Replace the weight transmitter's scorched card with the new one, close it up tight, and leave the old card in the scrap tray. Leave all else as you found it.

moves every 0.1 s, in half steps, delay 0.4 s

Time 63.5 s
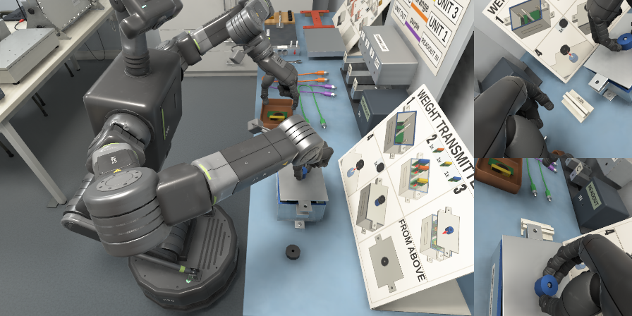C545 R535639374498600502557499582020t514529624i524564625m506562626r489543556l478541551e461581309 L526622424500600501407500538043t515493624i515414626m506456574r490460566l478461559e514587511

R499494502
hold
hold
hold
hold
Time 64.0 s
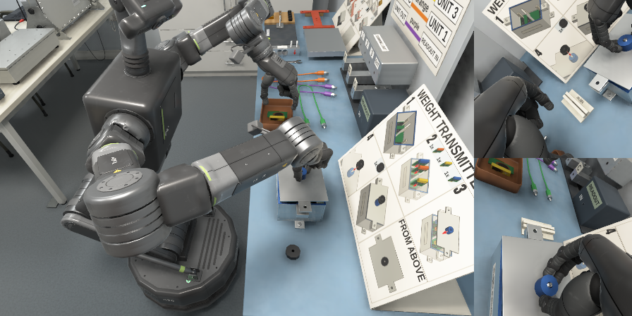C545 R536640375498600502557499582019t514528624i524564625m506562625r489543556l478541551e461581309 L526622424500600501407500538043t515493624i515414626m506456574r490460566l478461559e514588511

R496488502
R496484502
R498484503
hold
R499492502
hold
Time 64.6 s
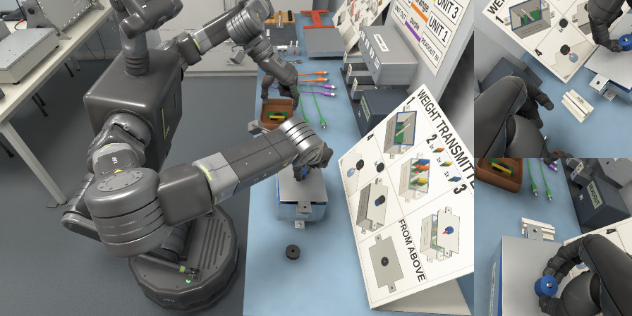C545 R535639375498600502557499582019t514528624i524564625m506562626r489543556l478541551e461581309 L526622424500600501407499538043t515493624i515414626m506456574r490460566l478461559e514588511

hold
R498498503496502502500t504518495
R497502505492506504500
R497506505492508504500
R498506503494506501500
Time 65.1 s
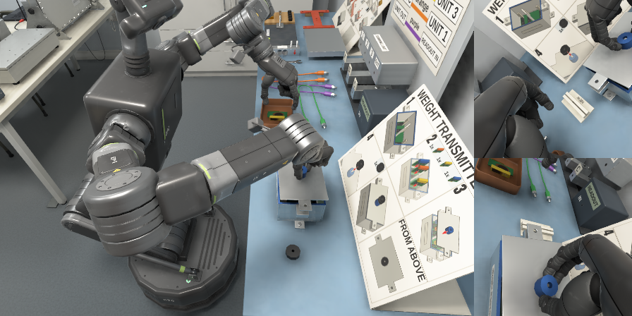C545 R536638375498600502557499582019t514528624i524564625m506562626r489543556l478541551e461581309 L526622424500600501407500538043t515493624i515414626m506456574r490460566l478461559e514587511

R499508502
R499508502
R499508502
R498508503
R498506503
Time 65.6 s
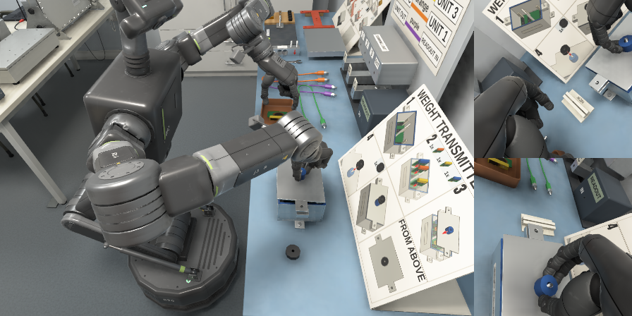C545 R535640375495600498560504580020t515528624i524564625m506562626r489543556l478541551e462579311 L526622424500600501407500538043t515493624i515414626m506456574r490460566l478461559e514587511

hold
R499494502
hold
hold
hold
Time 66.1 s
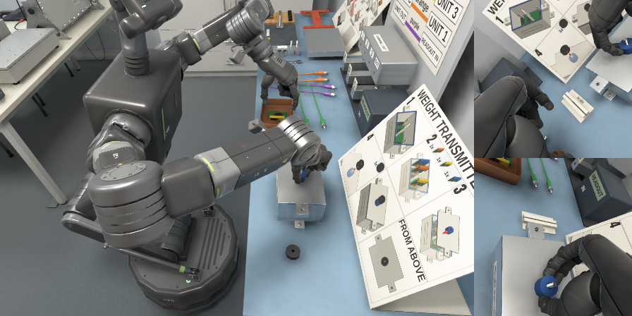C545 R535642375496600498560504580020t514528624i524563625m506561625r489543556l478541551e463579311 L526622424500600501407500538043t515493624i515414626m506456574r490460566l478461559e514587511

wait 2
R498498503t503515496i499491497m500497499
Rt501505499i500497499m500499499
Rt500499500i500501500m500501500
Rt500499500i499501500m500502500
Rt500499500i499502500m500502500
Rt500498500i500502500m500503500
R497498500t501495500i500506500m500507500r500499501l500499501
Rt501490499i500511500m500513500r500500503l501498503
Ri500510500m500512500r500499504l501498505
